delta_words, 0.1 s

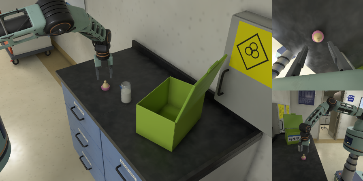R -160 775 1168, 0 100 0, 97 0 23, 56. Camera 847, 0 59 81, 100 0 0

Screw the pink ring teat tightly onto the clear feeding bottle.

R down 16 away 2 tipaway 0
